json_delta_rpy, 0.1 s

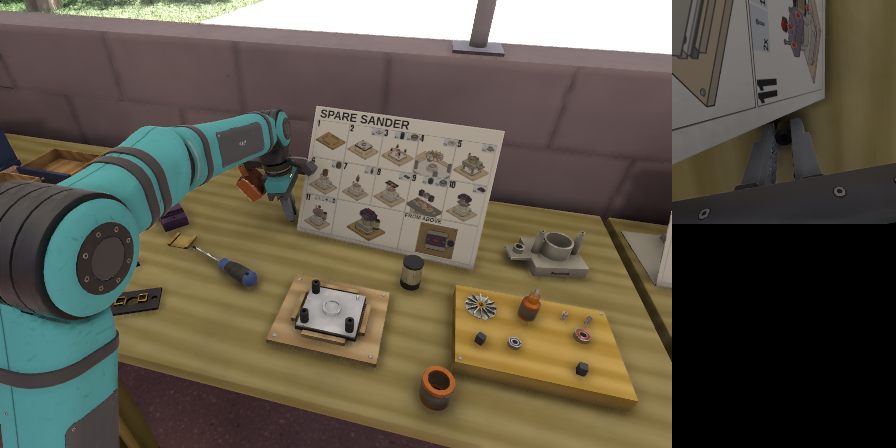R 827 109 862, 5 -17 -98, -96 -27 0, 15. Camera 138 -316 1434, 73 32 -60, 41 -91 1

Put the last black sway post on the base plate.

{"arm": {"position": {"x": 0.0, "y": 0.2, "z": 3.4}, "grip": 0.00}}
